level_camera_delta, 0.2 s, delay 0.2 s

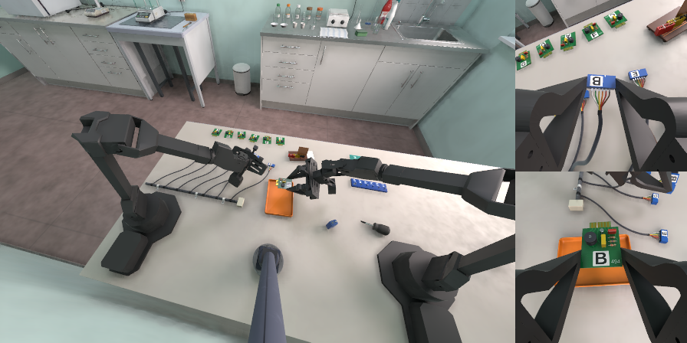R 122 559 335, -71 70 12, 15 -3 99, 44. L -9 577 482, 26 67 70, 82 23 -52, 31. Camera 658, 0 82 57, 100 0 0

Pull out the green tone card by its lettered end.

R502536490496501493490 L510514510492474490490
